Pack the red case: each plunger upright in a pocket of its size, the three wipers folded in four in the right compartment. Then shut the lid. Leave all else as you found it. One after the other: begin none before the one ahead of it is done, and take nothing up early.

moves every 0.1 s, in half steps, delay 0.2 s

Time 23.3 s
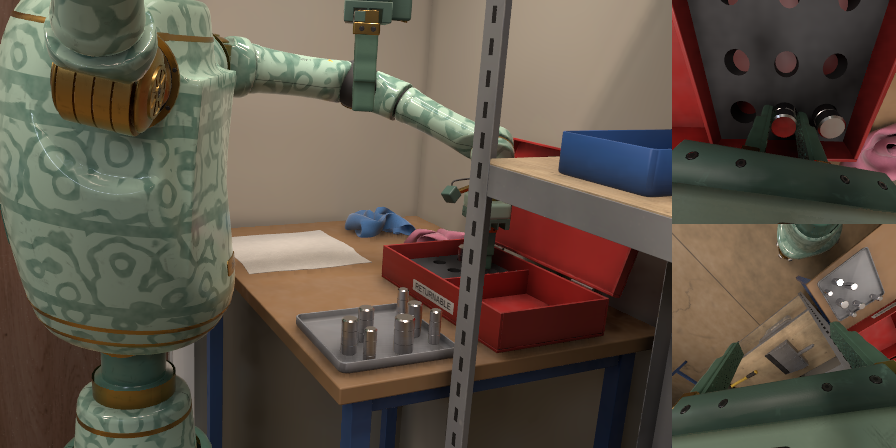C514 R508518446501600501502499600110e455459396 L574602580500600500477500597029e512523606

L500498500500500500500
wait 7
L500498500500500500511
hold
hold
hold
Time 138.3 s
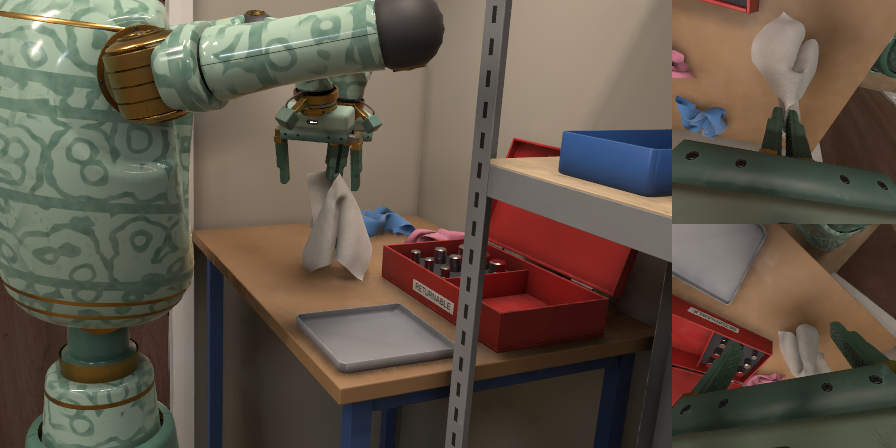C514 R497560544507597525404500529110e519498464 L503566594491597522408500460006e460502635

hold
hold
hold
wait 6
R501498487500502500500 L500494496
R505498472500504500500 L499490491
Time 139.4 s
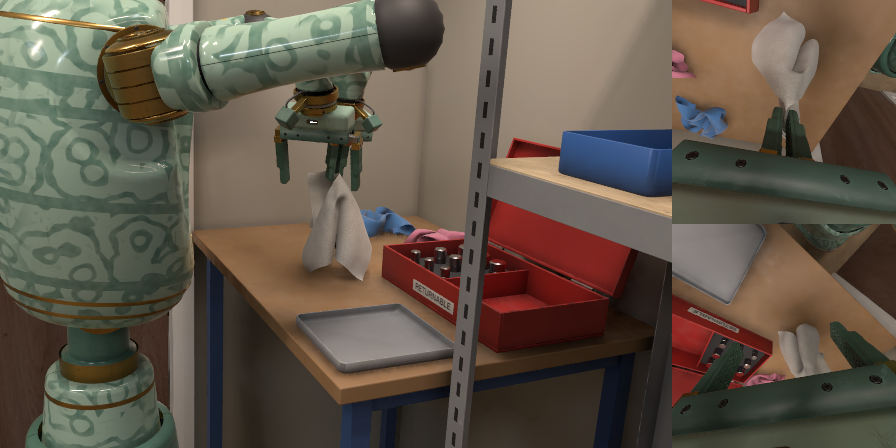C514 R497560544507597525404500529110e519498464 L503566594491597522408500460006e460502635

R511498455500508500500 L499484487
R513496445500510500500 L500478485
R514494441501510498500 L500476485
R512496440500510500500 L500476485
R513496438500510500500 L500478485
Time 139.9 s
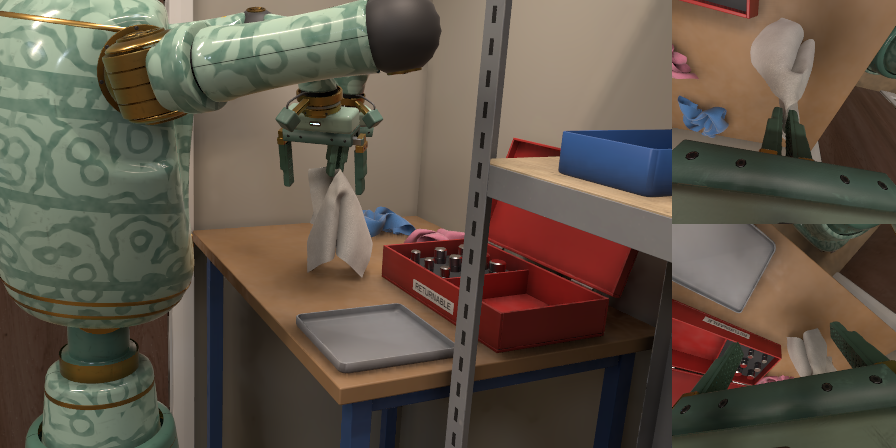C514 R499559535509597524406500534110e516499453 L503563592491597522408500460006e461500633

R514496445500510500500 L501478483
R510498467497506501500 L500476485499500502500e505494489
R503498488497502501500 L499478487
L499488493
hold
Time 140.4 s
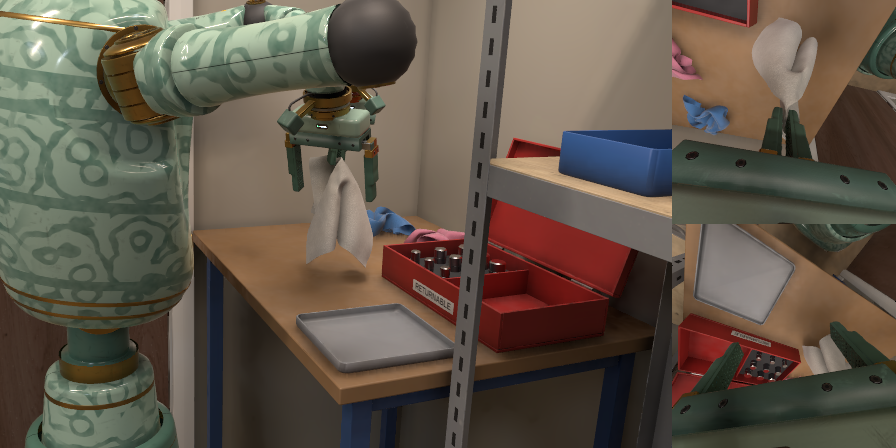C514 R503559521511597524409500541110e508501437 L503557587490597522408500460006e462496630

R499500502
hold
hold
hold
hold
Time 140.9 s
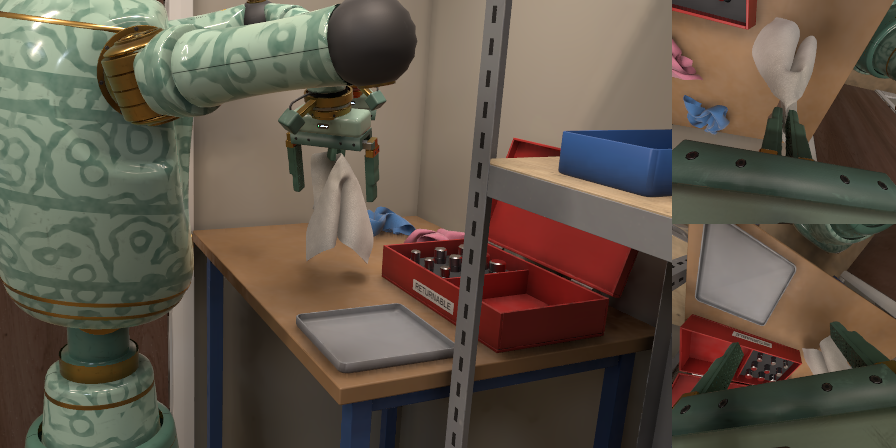C514 R503558521511597523409500542110e509501437 L503555586490597522408500460006e463496629

hold
hold
hold
hold
hold
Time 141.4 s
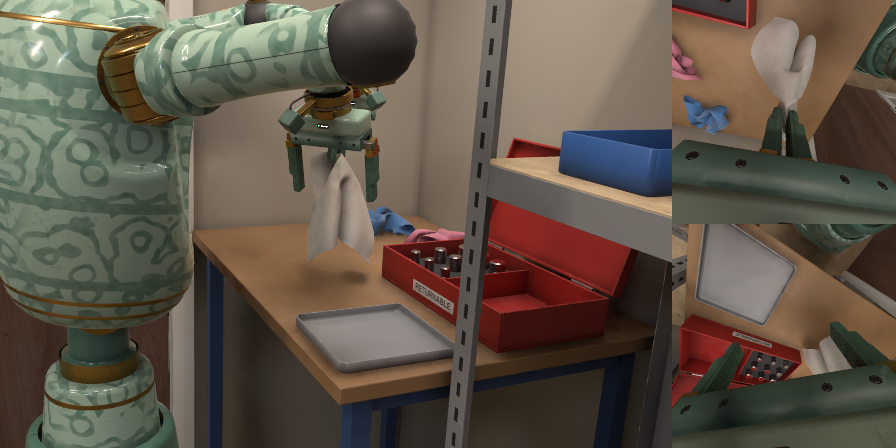C514 R503558521511597523409500542110e509501437 L503555586490597522408500460006e463496629

hold
hold
hold
hold
hold
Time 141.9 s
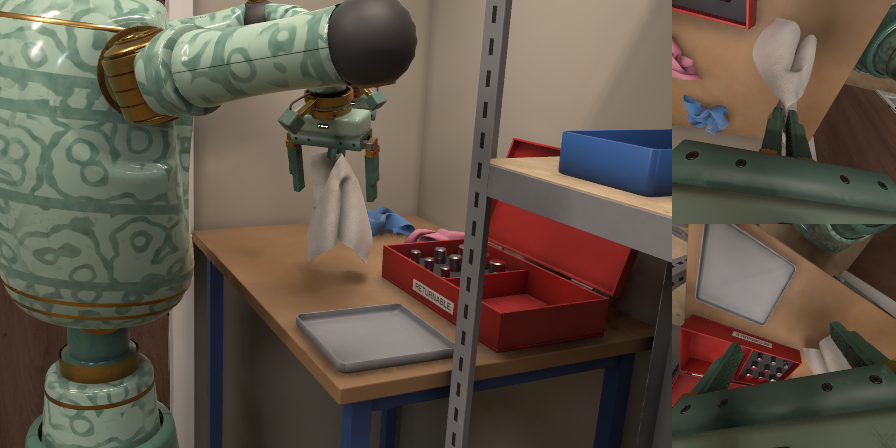C514 R503558521511597523409500542110e509501437 L503555586490597522408500460006e463496629

R504508491500506500460 L499498491
R509518480497510501460 L501496483
R514530467497516503460 L501492472501502498500
R517538459495520502462 L501490466
R518540458495522502500 L502490464
R521542457494522504500 L502490464
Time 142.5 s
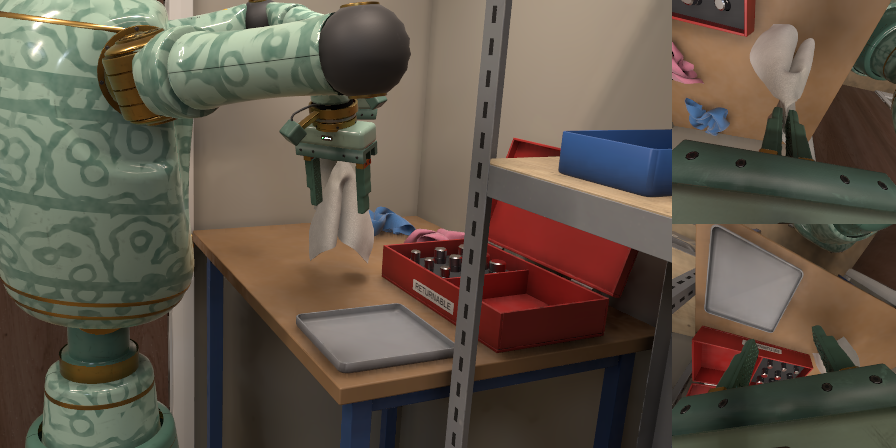C514 R506564516511597521413499550055e507504434 L503554582491597522408500461006e464495627

R520540458494522504500 L500492463
R516538461495520502500 L500494459
R514532467496516500500 L503496451
R512528471497512501500 L504500445
R510524476500510500500 L505502441
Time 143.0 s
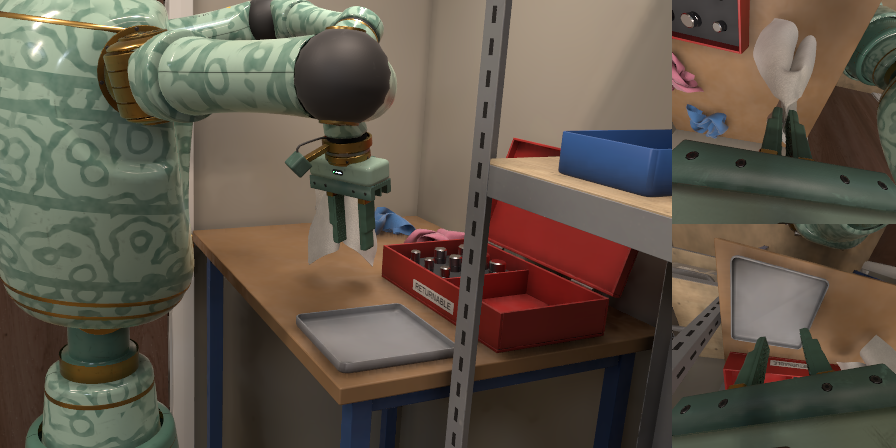C514 R511575505512598514425500566040e502510426 L504552572491597523408500461006e467494619

R507522479500510500500 L505504441
R505516483500508500500 L503502451
R505510489 L501502466
R502506494500502500500 L501500483
L500500494
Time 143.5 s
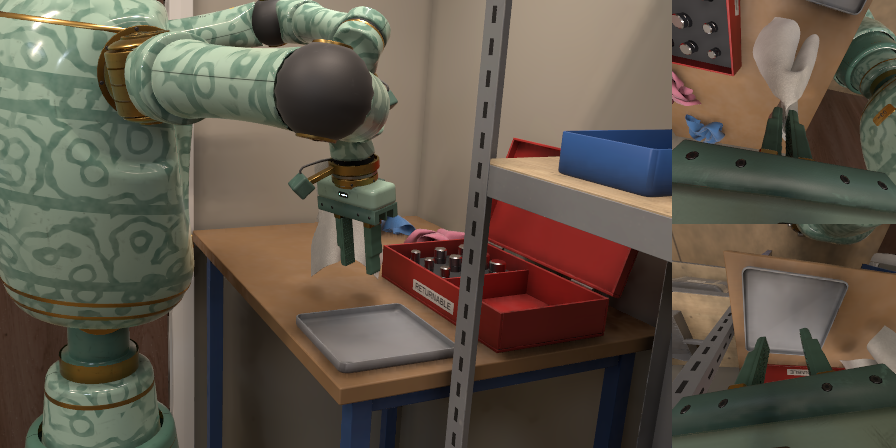C514 R514581499512599512431500572040e497513422 L506553557490597523408500461006e471495605

hold
hold
hold
hold
hold
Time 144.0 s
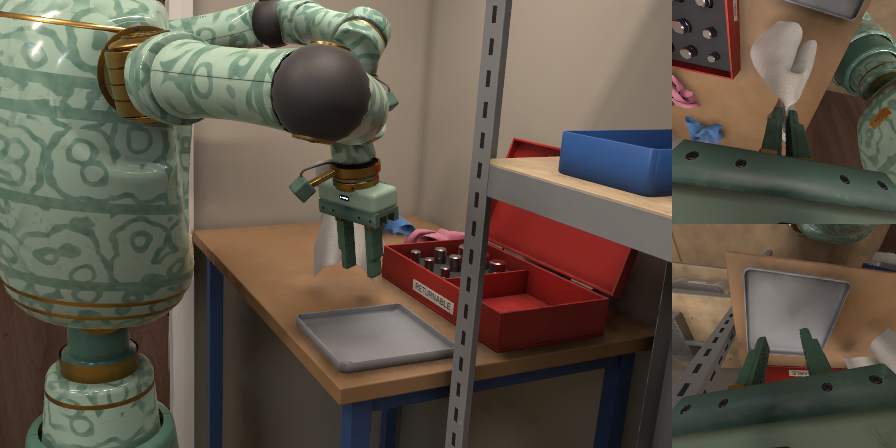C514 R514581498512599512431500573040e497514421 L506553555491597523408500461006e472495603

L496508509
L490518518
L486526527
L483534534e496526540
L483540536e494530545
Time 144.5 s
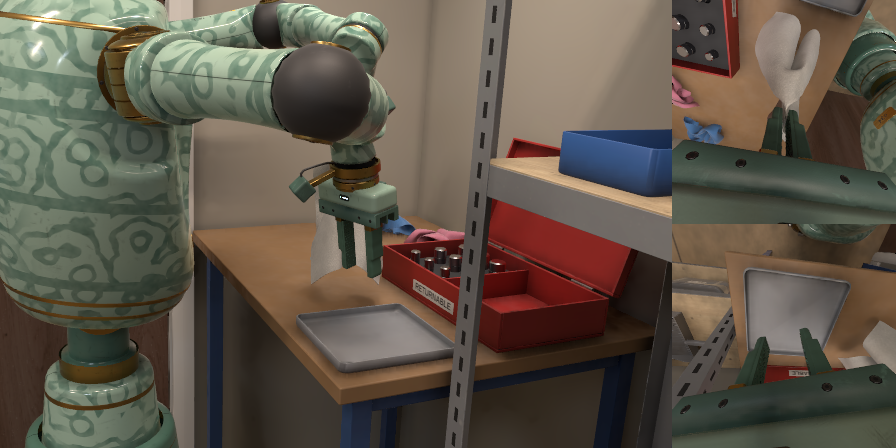C514 R514581499512599512431500573040e497514421 L505556558491597523408500461006e472496606

L483540536500498500500e494528539
L483542536e492528540
L484540532e491526535
L484544532
L483542534
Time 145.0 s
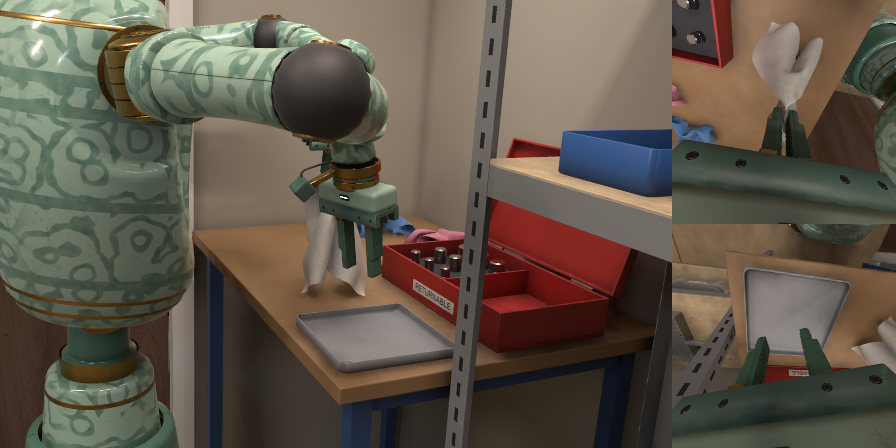C514 R514581499512599512431500573040e497513421 L500567568491597522408500460006e470504616

L484542532
L484542532
L484542532
L486542533
L486544533
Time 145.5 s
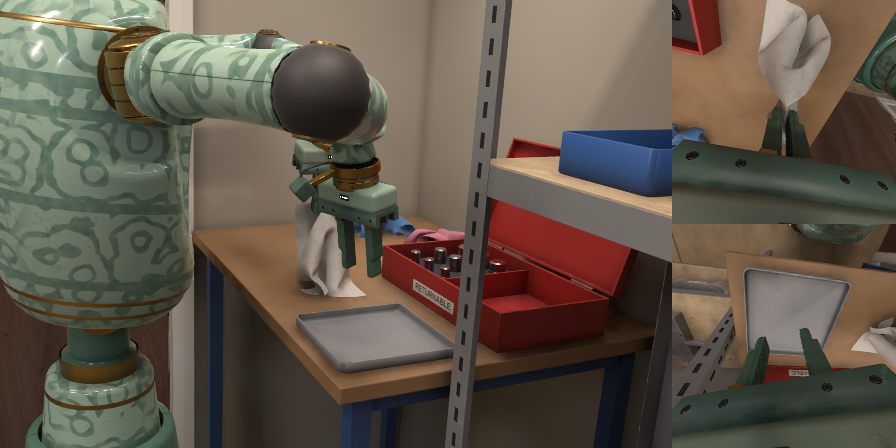C514 R514581499512599512431500573040e497514421 L496579577491597522408500460006e467511625

L483544534
L483544534
L484542532
L484544532
L484544532
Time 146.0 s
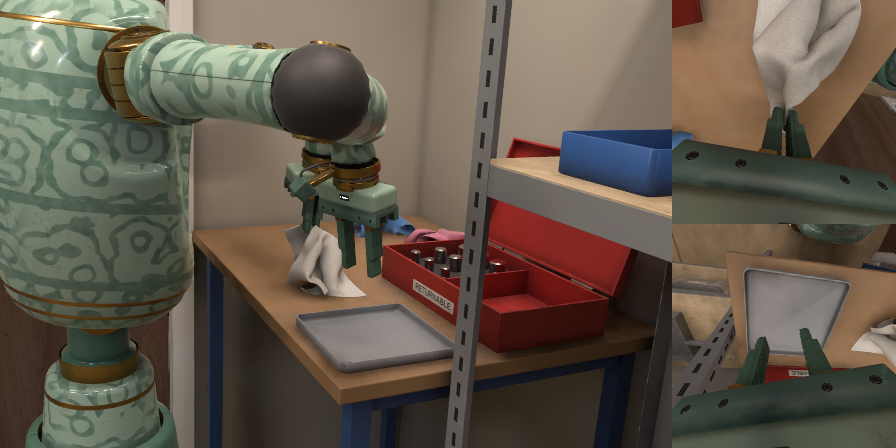C514 R514581499512599512431500573040e497514421 L492591586491597522408500460006e463518633

L487544531
L488544529
L486542529e478530521
L484538532
L487528531
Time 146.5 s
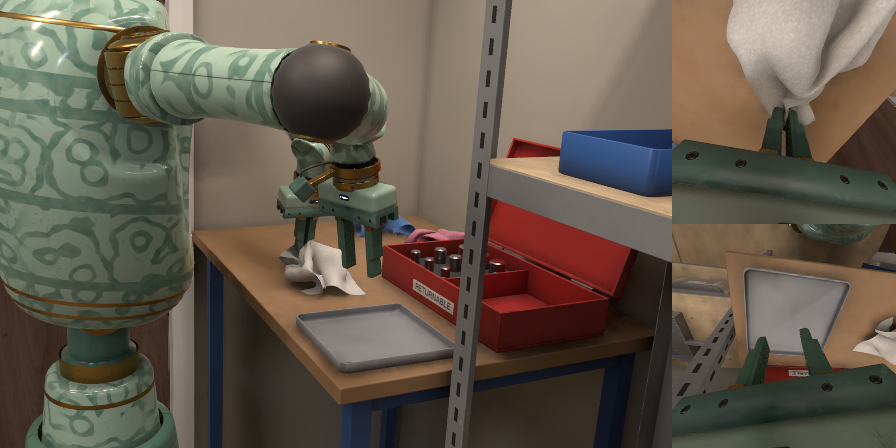C514 R514581499512599512431500573040e497514421 L489603594491597522408500460006e459524638

L490516524
L495506513
L497502503
hold
hold
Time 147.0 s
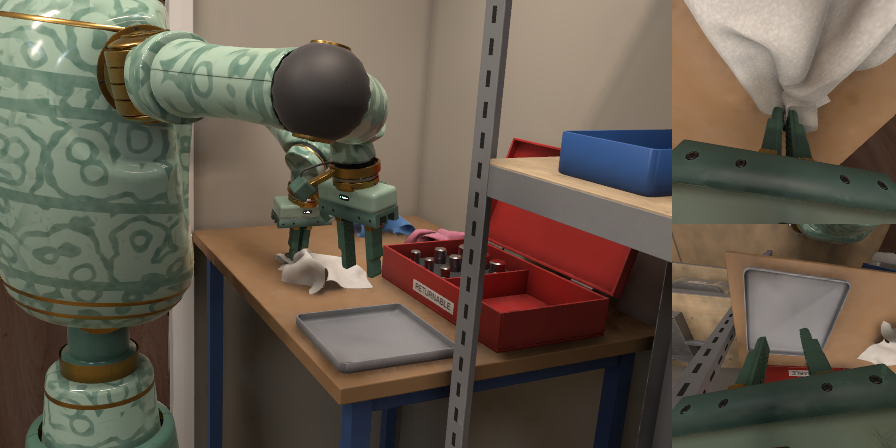C514 R514581499512599512431500573040e497513421 L486609600491597522408500460006e454528643

hold
hold
hold
L500498500500500500534
hold
hold
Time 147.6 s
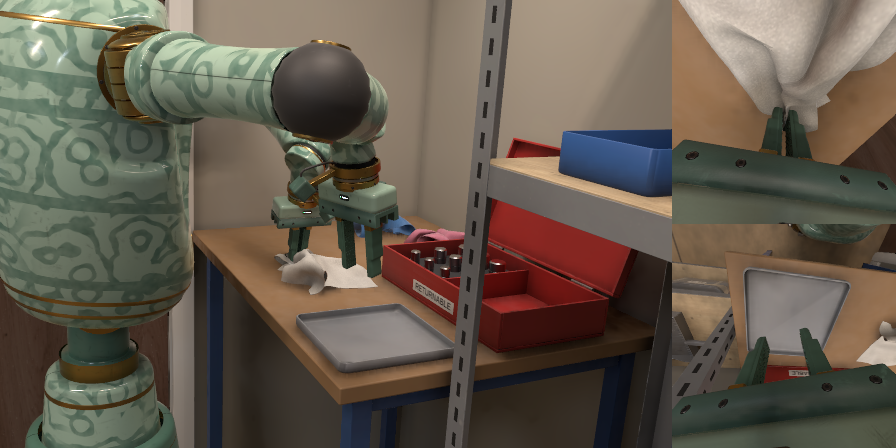C514 R514581499512599512431500573040e497513421 L486609600491597522408500460006e454528643

hold
hold
hold
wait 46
R497500507498506499500 L500490500
R496502516497514501500 L500478500
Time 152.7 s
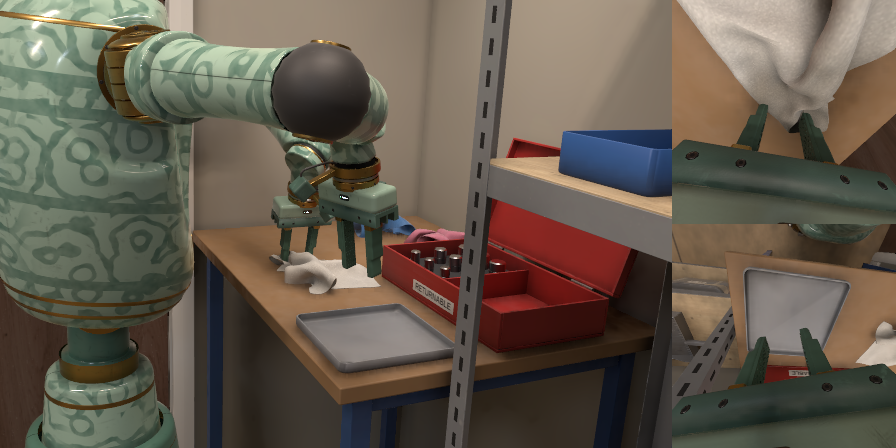C514 R514581499512599512431500573040e497513421 L486609600491597522408500460040e454528643

R494504526497522503500 L503466499
R491506531496526505500 L503458497
R490506533495528507500 L503454497
R490506533498530506500 L503454499499502502500
R490506535498530506500e535496552 L504462500
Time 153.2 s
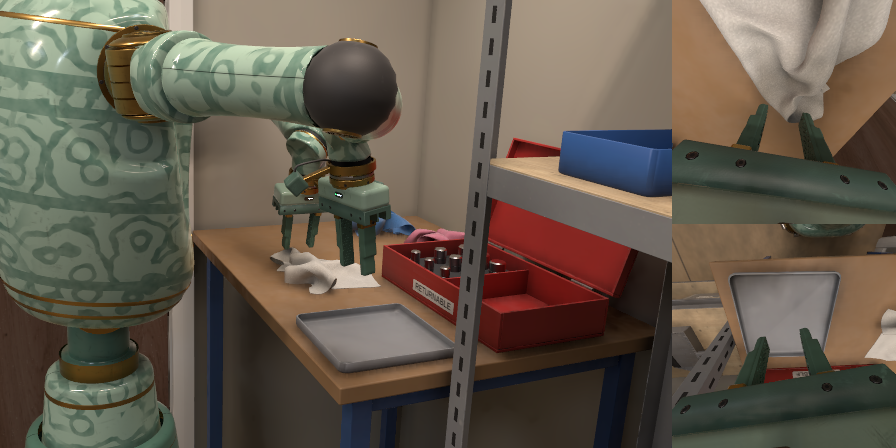C514 R512583504511599507445500584040e504513428 L487601600491597522408501460040e454524644

R490506535498530506500 L507470499498500499500
R490504535498530504500 L510480498
R488504534499530502500 L512490498496500498500
R488504534502528501500 L513494499
R488502534502530501500 L513496501496500498500
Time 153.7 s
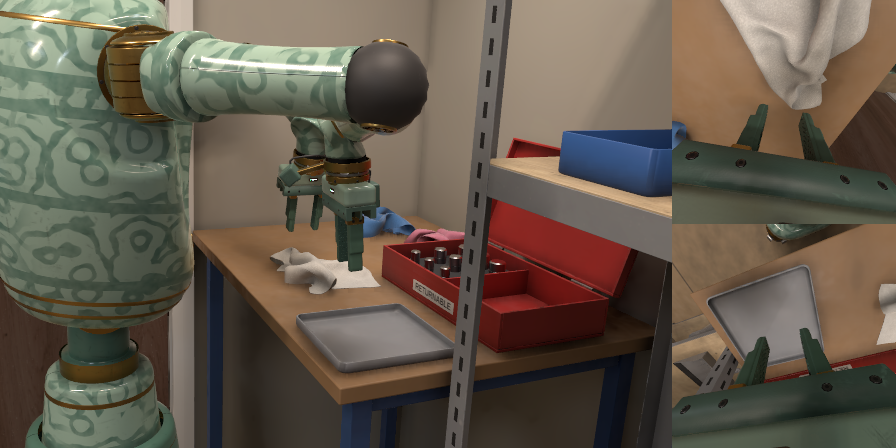C514 R510584514508600502471501596040e513513442 L489593599491597521408500461040e454518644

R488502534501530503500 L513496499
R488504534501530503500 L513496499496500498500
R488504534501530503500 L513494499496500498500
R488504534501530503500 L513496501
R488504534501528503500 L513496499496500498500
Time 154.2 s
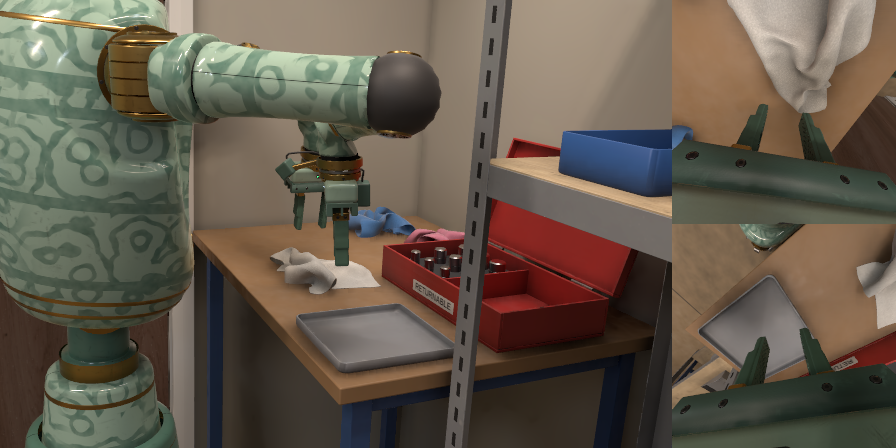C514 R507585523506600500500500600040e518515453 L493592599492598518408500461040e454518644

R488504534502530501500 L513496499
R487502536502530501500 L513496501496500498500
R487504536501530503500 L513494499
R488504534499530502500 L512494498496500498500
R488504534502530501500 L513496499
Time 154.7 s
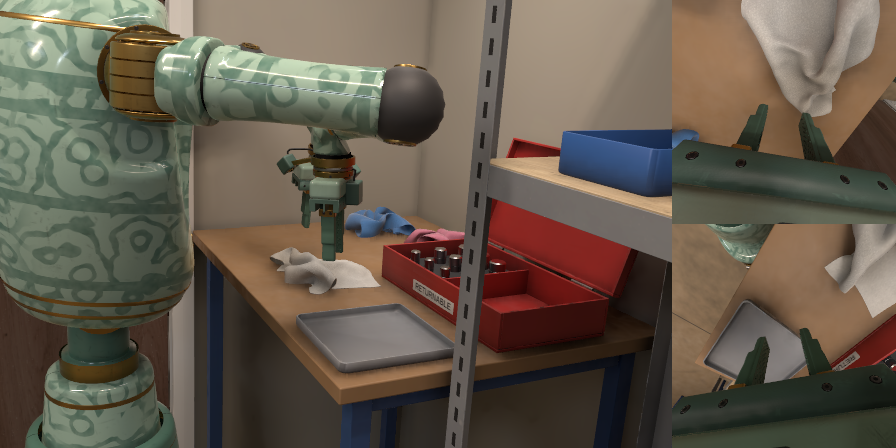C514 R503586533504600500528499596040e521519463 L496591600493599515408500461040e455518644

R488502534502530501500 L513496499497500497500
R490504535501528503500 L513496499497500497500
R487504536501528503500 L513496501496500498500
R487504536501530503500 L513496499
R488504534502530501500 L513496499496500498500
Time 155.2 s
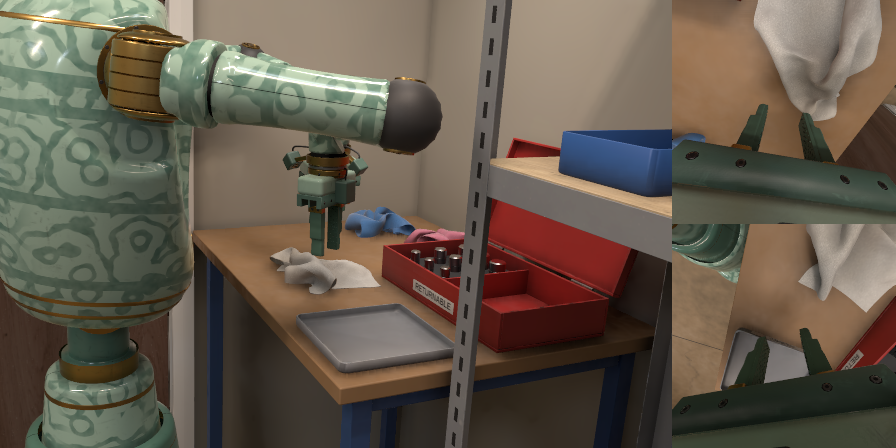C514 R500588542502600499554500584040e522523474 L500590599495599512408500461040e455518643

R489506532502530501500 L514494497
R489512532500530500500 L520494498494500498500
R492518529500530500500 L529494497491500496500
R493524527502530501500 L534496497489500495500
R494528524502528501500 L536496498489500495500
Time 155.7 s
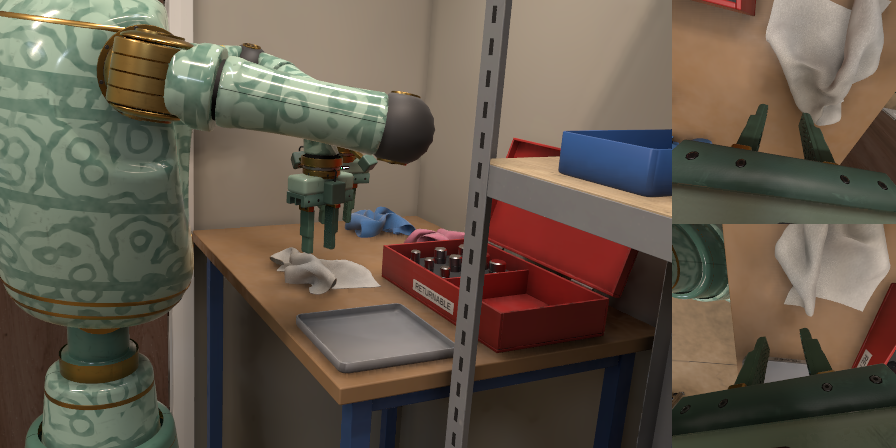C514 R497590552500600499576501566040e522528483 L505589599496600508408500461040e456518643

R495522517501522498500 L529496497492500494500
R496516514501516498500 L520496498495500496500
R497508507500510500500 L511496500
L504498500498500499500
hold
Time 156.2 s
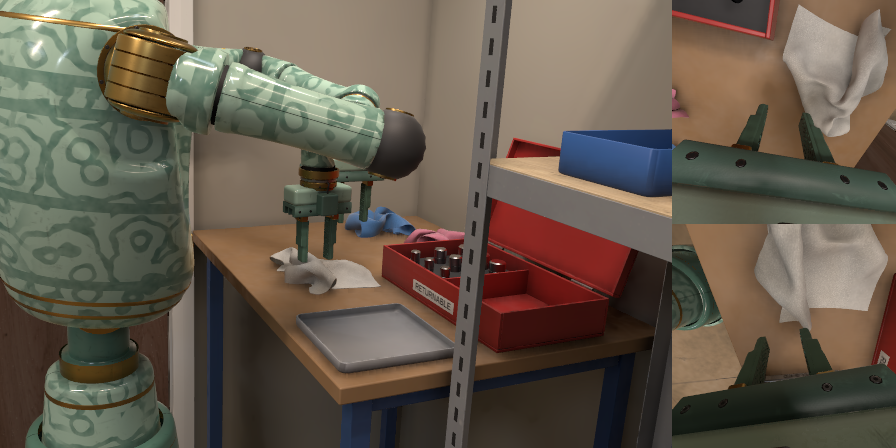C514 R496596557500600499588500548040e520534489 L513588599500600500408500461040e457520641

hold
R497506501500500500486
R497514501501502498500
R497524501503504499500
R496530500503506499500
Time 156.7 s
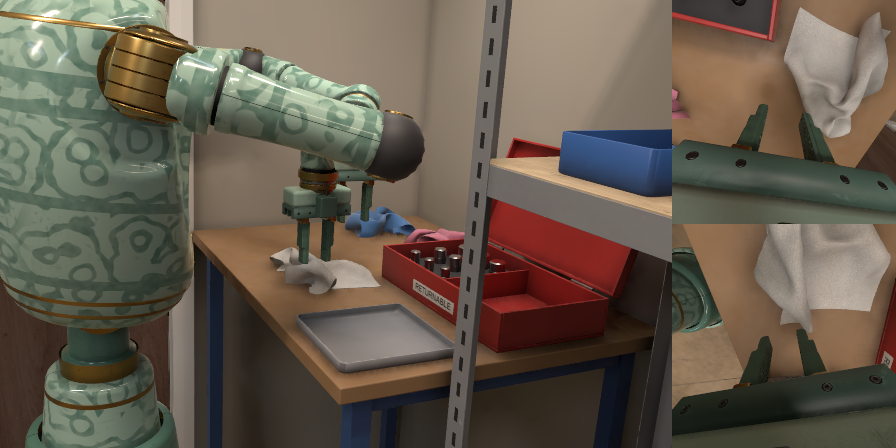C514 R496597557500600499588501547025e520535489 L513588599500600500408500461040e457520641

R496532500
R497532501500504500500
R497534501500502500500
R498532499e490526498
R498524499
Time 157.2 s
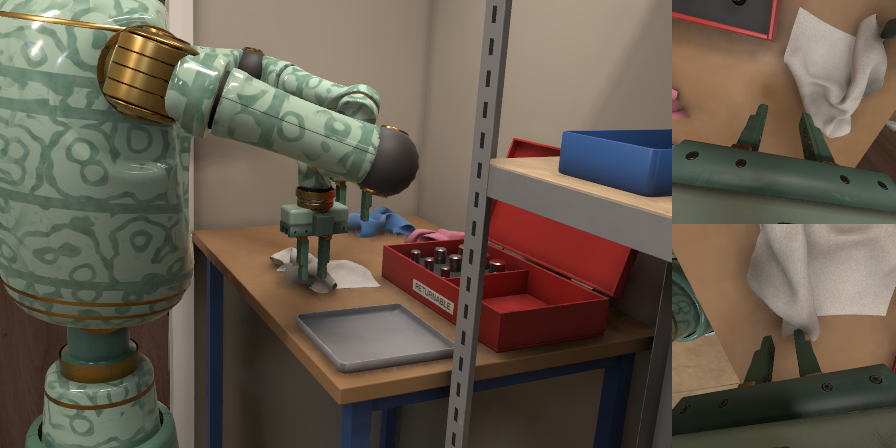C514 R495606557500600500590500543026e518540489 L513588599500600500408500461040e457520641

R498518499
hold
R500502500
hold
hold
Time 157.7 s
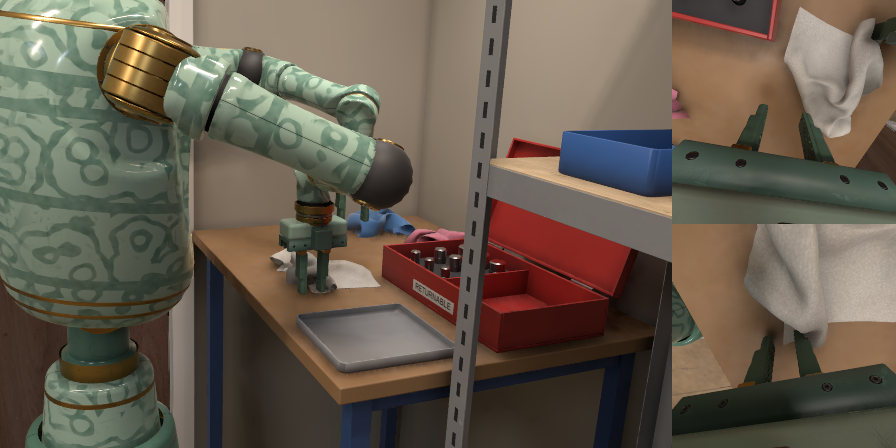C514 R495611557500600500590500543026e516545489 L513588599500600500408500461040e457520641

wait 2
R500500500
R500502500
R498502499
hold
R498500499
R500502500
hold
R498500499500500500474
hold
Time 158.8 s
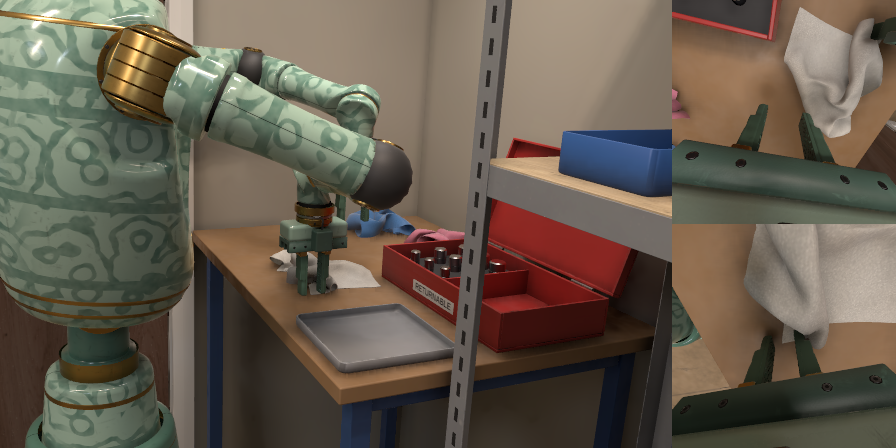C514 R495612557500600500590500543026e516545489 L513588599500600500408500461040e457520641

hold
hold
hold
R500502500
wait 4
R497500497
R491500492
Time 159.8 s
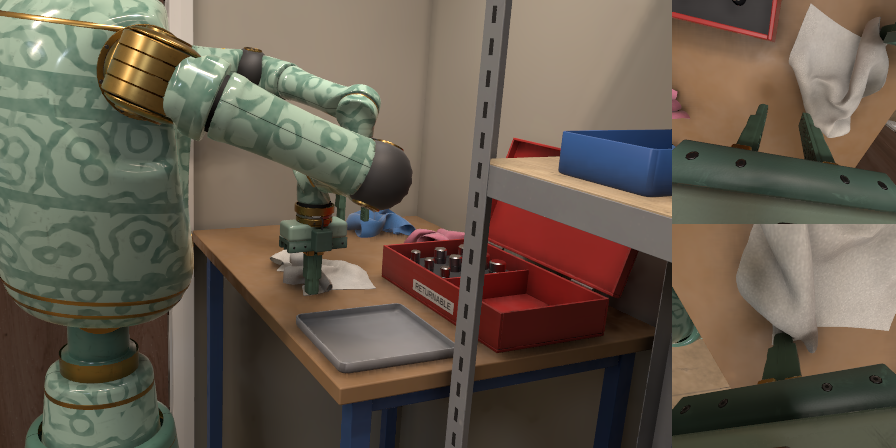C514 R495612557500600500590500543000e516545489 L513588599500600500408500461040e457520641

R484502487
R479500482
R478500480
R480502481
R484502487
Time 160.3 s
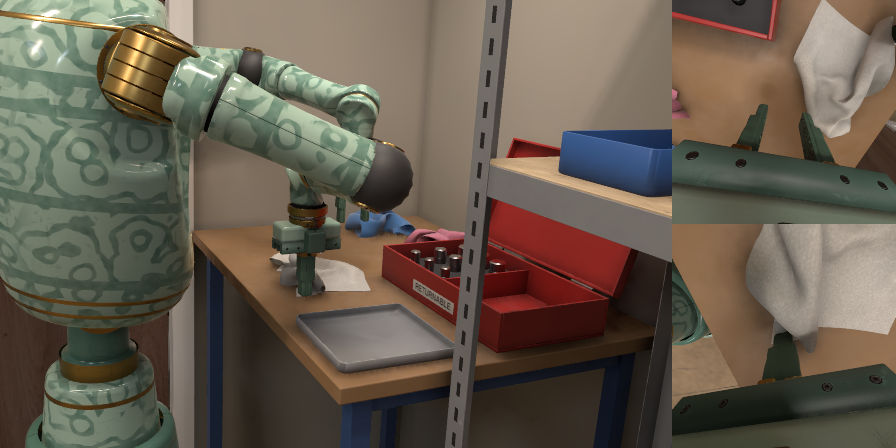C514 R492612554500600501590499543000e516545487 L513588599500600500408500461040e457520641

hold
hold
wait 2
R502494501500500500534
R506490502
R512490507
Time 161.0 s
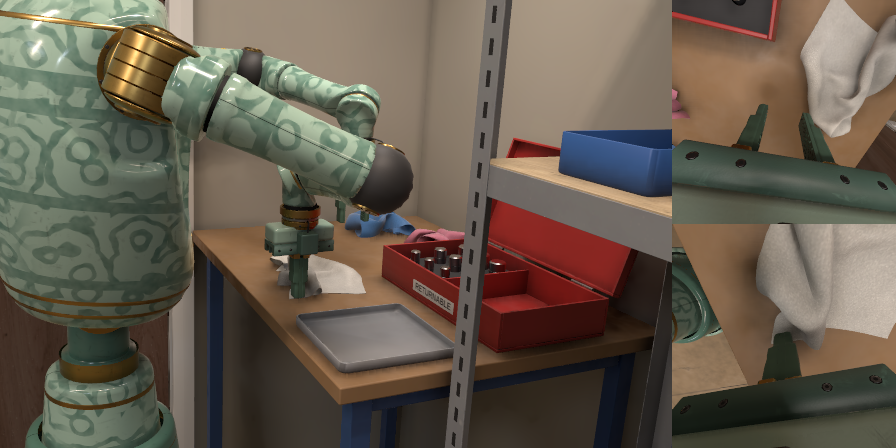C514 R489612552500600501590499543000e516546486 L513588599500600500408500461040e457520641

R516494509
R510498507
hold
hold
hold
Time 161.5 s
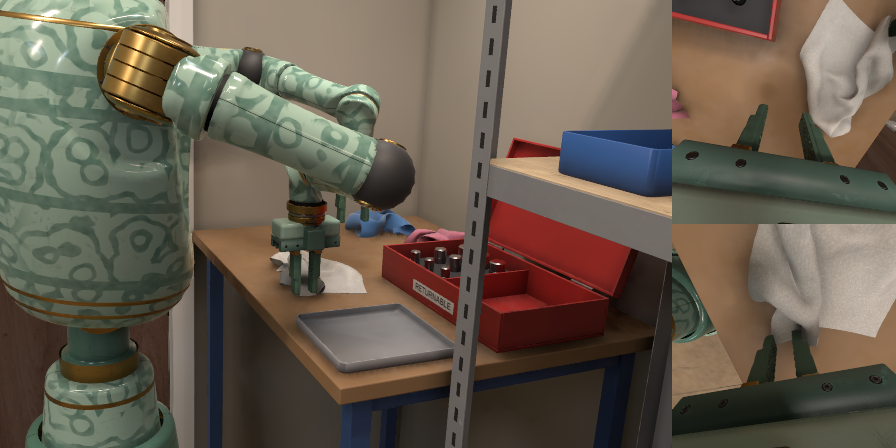C514 R492610554500600501590500543021e517544486 L513588599500600500408500461040e457520641

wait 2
R502500501500500500496
R505500504
R508500506
R510500507499502502500
R508502506
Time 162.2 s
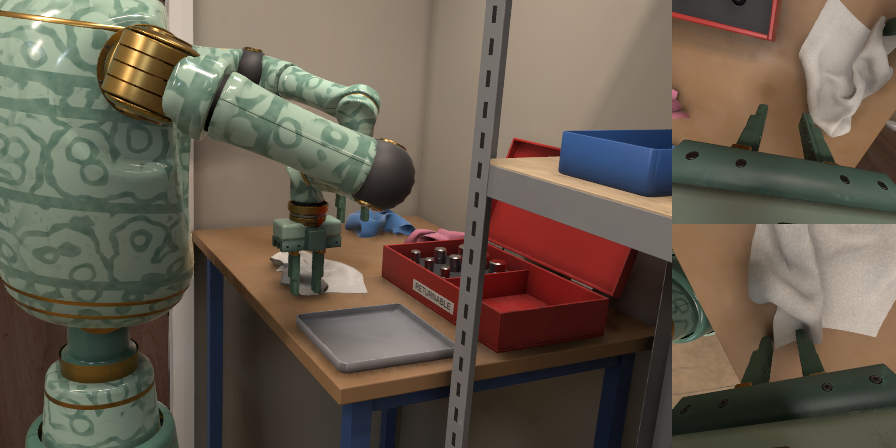C514 R493610554500600501590500543030e517544487 L513588599500600500408500461040e457520641

R503504503
R500504500
hold
hold
hold
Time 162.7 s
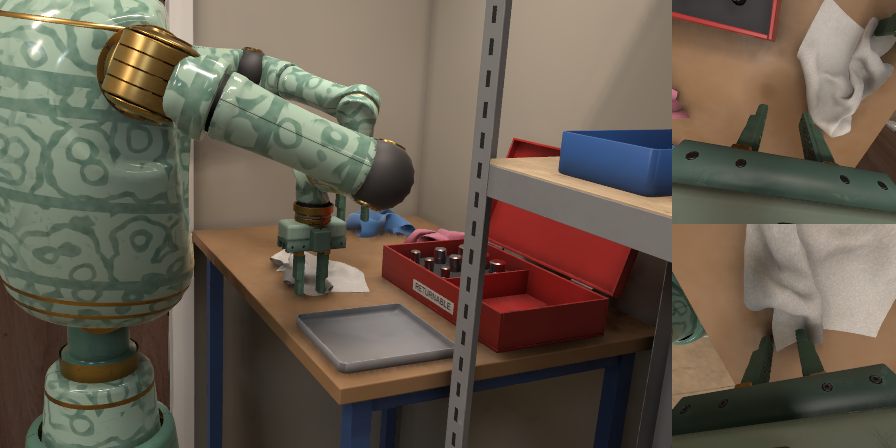C514 R494611555499600500591501542030e517544487 L513588599500600500408500461040e457520641

hold
hold
R500502500
hold
R498502499
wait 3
R500502500498500499470
hold
hold
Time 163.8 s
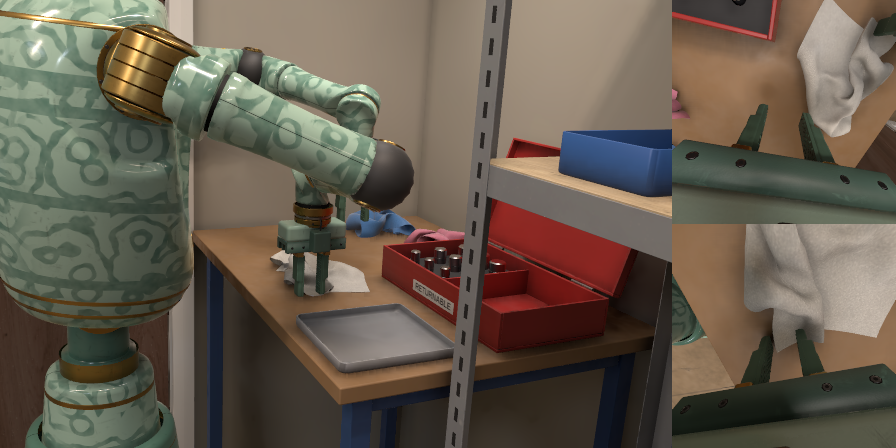C514 R494612555500600500591500542030e517545487 L513588599500600500408500461040e457520641

hold
hold
hold
R496494494500496500500 L499500497
R495482491500494500500 L500500494
R494468489499490502500 L502502490500502500500
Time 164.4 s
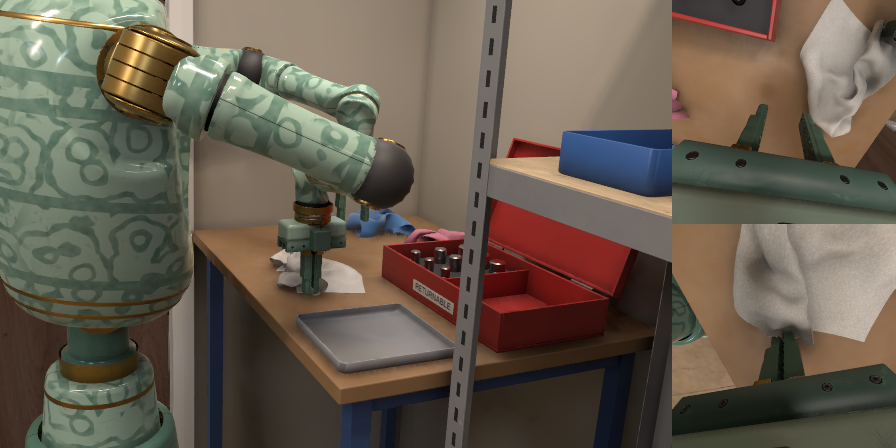C514 R494611556500600500591500542003e517544487 L513588599500600500408500461040e457520641

R492454488499488502500 L505502489
R493448486498488499500 L503502488500502500500
R494448484498486499500 L504504486500504500500
R492452477499482502500 L504506484500506500500
R493458471499478502500 L504506480500510500500
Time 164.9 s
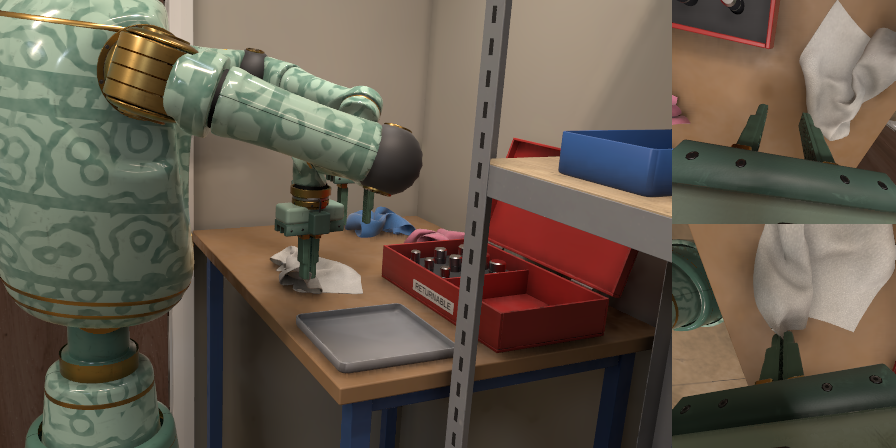C514 R493602553500600500586500550002e519538486 L514588596500600500407500462040e458521640

R494462463500476500500 L505508478501512498500
R491464459500474500500 L506510476501512498500
R489468459498472499500 L506510476500514500500
R490468457497472501500 L504510476500516500500
R492466457499472502500 L505510474500514500500
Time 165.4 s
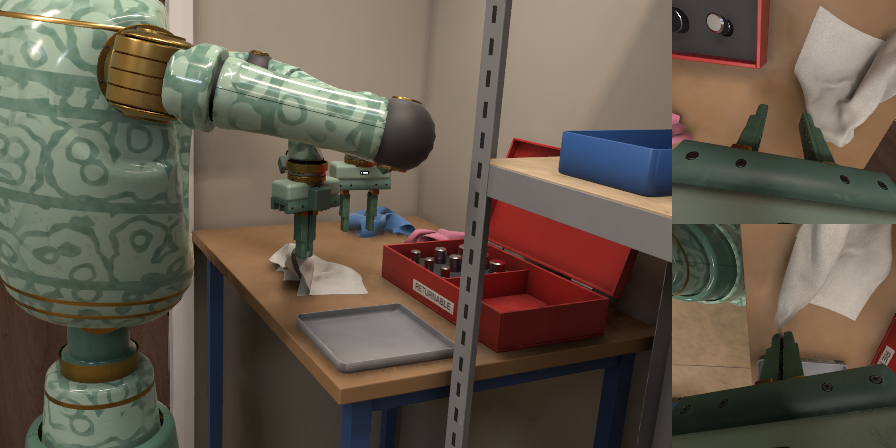C514 R491590544500600501574500567002e521529479 L516591591500600500404500471040e461522636

R493466460499474502500 L506508476500514500500
R494474467500478500500 L504506480500512500500
R495482476498484499500 L504506486500508500500
R497490488
L499500497
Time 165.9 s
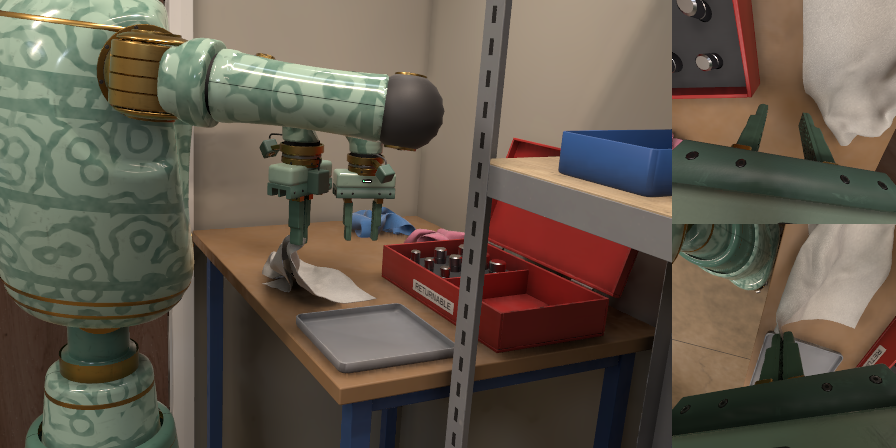C514 R489582534500600500555500583002e522521469 L517593585500600500401500484040e464523631

hold
hold
hold
hold
R498500499502494501500 L498502488500498500494
R498498499502490501500 L499504476500494500500
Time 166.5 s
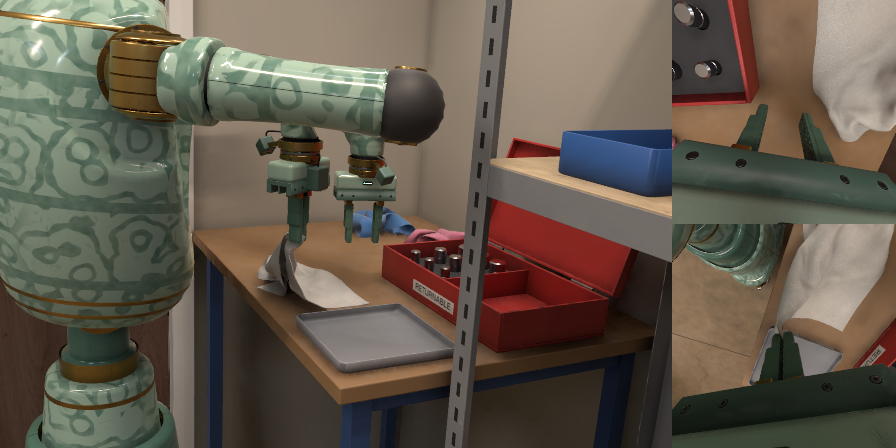C514 R489581532500600499553501585002e522520468 L517594584500600500401500485040e465523630

R499498497500486500500 L500506459500490500500
R500498500500482500500 L500506448501488498500
R500498500500480500500 L501508446501488498500
R500498500500480500500 L499508445500488500500
R498498499500482500500 L499508445498488499500
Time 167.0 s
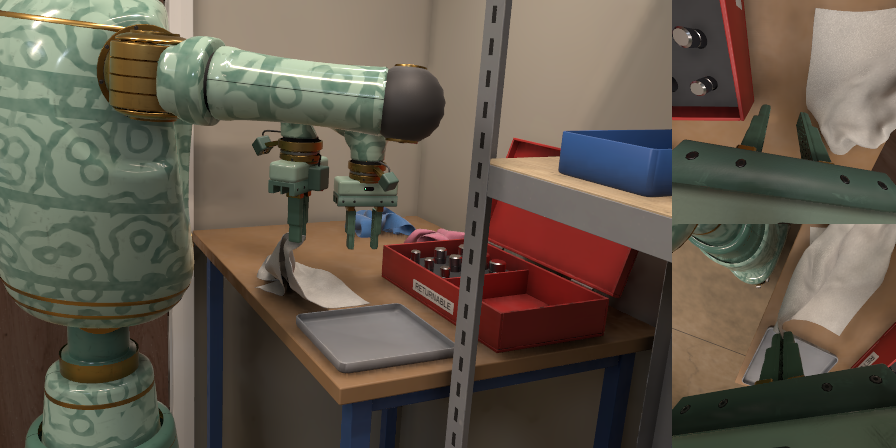C514 R489581532500600500544500590002e522519468 L518595576500600500402500479034e467525624

R498498499500482500500 L499508445498488499500
R498498499502480501500 L499508445501488498500
R500498500502478501500 L499510445501488498500
R500498500500476500500 L494516452500490500500
R499498502500474500500e499502502 L489520459498494499500
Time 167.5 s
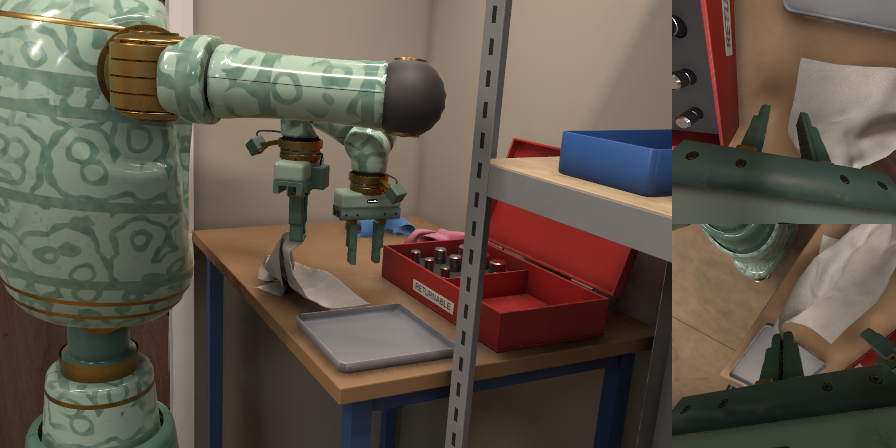C514 R489580532500600500526500596002e522517468 L518598561500600500405500468034e471528613

R497498501500472500500 L486524466498496499500
R498500499500472500500 L485528470500496500500
R498500499500476500500 L487524475
R500498500500484500500 L490514483500498500500
R500498500500492500500 L495506491
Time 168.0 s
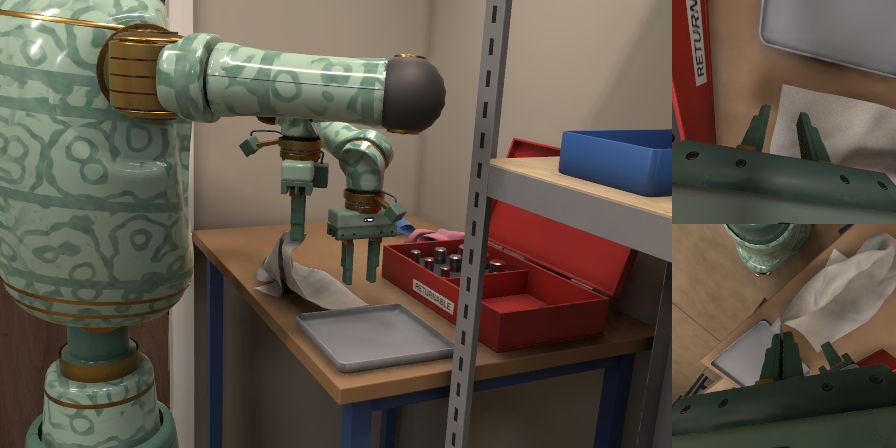C514 R489580532500600501502499600002e522516468 L515604550500600500408500461034e472532605

hold
hold
hold
L497504497
L497508492
R498500499500498500500 L497512488501500498500
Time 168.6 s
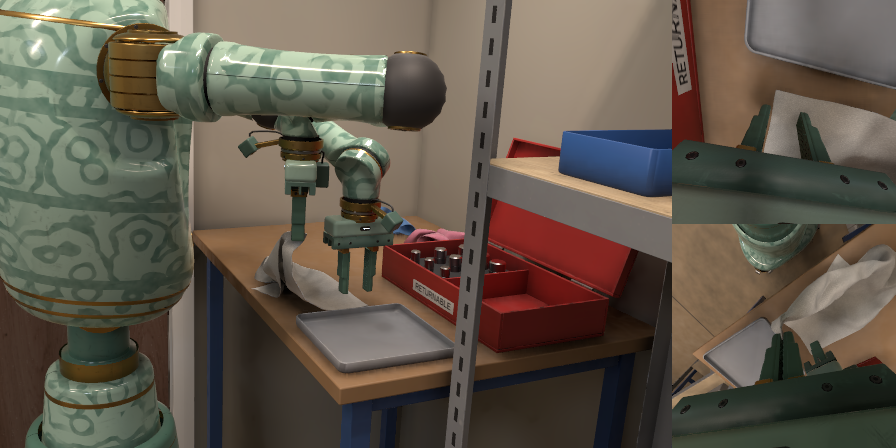C514 R489580532500600500494500600002e522515468 L514606548500600500408500461034e472534603

L495516485
L496516490
L497514497e497516497
hold
hold
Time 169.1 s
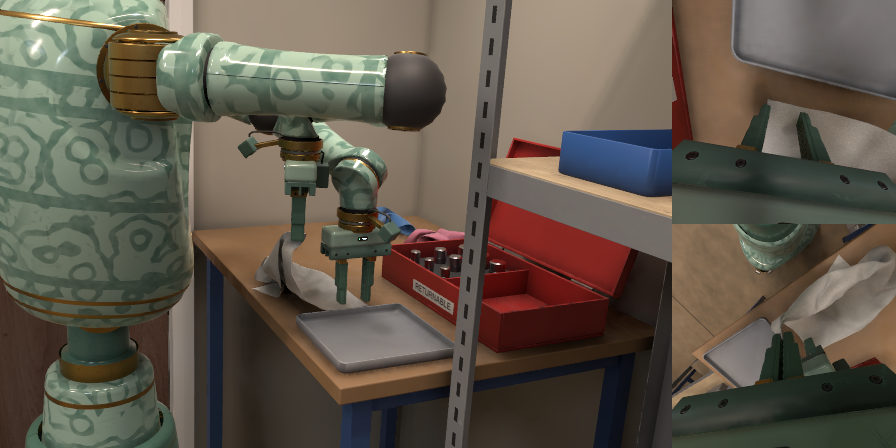C514 R489580532500600500494500600002e522515468 L513610545501600500408501461034e472536601

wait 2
L500500500
L500502500
L498502499
L498502499
L500502500
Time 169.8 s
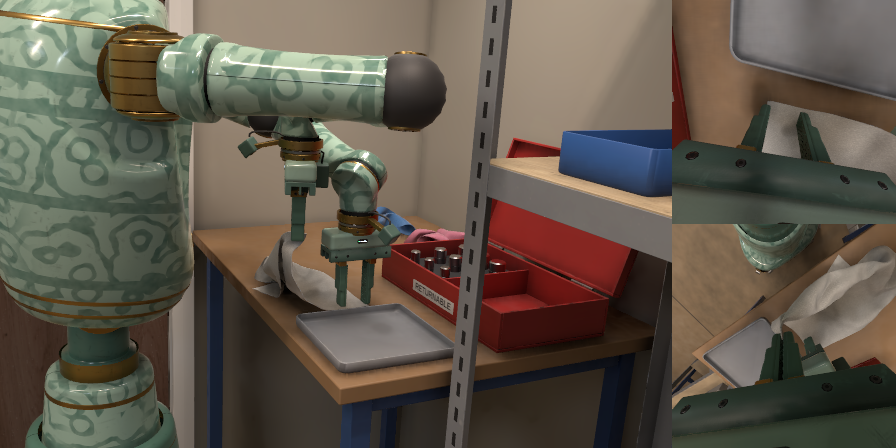C514 R489580532500600500494500600002e522516468 L514611545501600500408501461034e471538601

L500502500
L500504500500500500497
L500502500500500500496
L500502500500500500490
L499502502500500500490
